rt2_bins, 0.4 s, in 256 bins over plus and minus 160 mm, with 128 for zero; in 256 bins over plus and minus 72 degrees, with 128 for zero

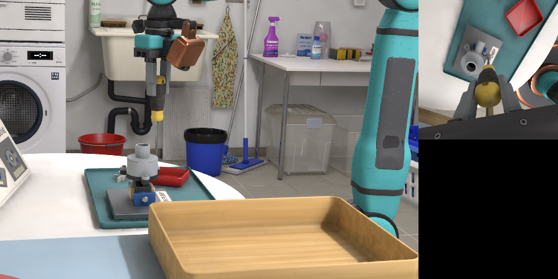R 562 -71 978, 0 0 -100, -81 -59 0, 31. Camera 874 1430 1217, -27 -94 -22, -96 27 5

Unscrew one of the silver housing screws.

0 129 128 134 128 128 138 202
